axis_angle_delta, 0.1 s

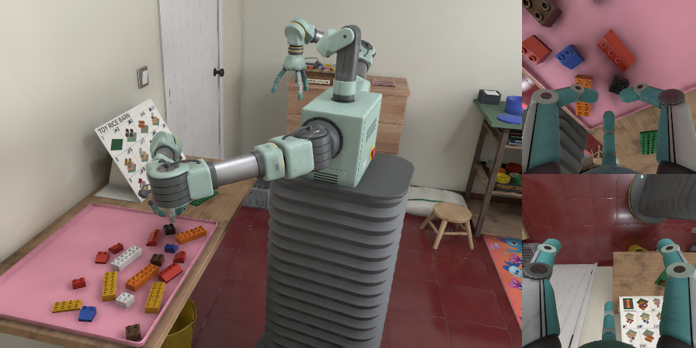R 327 -428 331, 0 0 -100, 35 94 0, 142, tips 0 -82 147, 71 41 147, -71 41 147. L 463 261 69, 0 0 -100, 98 18 0, 34, tips 0 25 132, 21 -13 132, -22 -12 132. Base. Camera -251 1230 777, 36 -83 -42, -91 -41 3

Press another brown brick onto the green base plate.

right position: 0.0 0.0 0.0; rotation: -0.99 -0.12 0.03 0.1
left position: -2.7 7.2 0.0; rotation: 0.00 0.00 1.00 4.5; gripper: 3.3; thumb: 0.0 -0.1 -0.1; index: -0.1 0.0 -0.1; middle: 0.1 0.0 0.0
base: 0.0 0.0 0.0
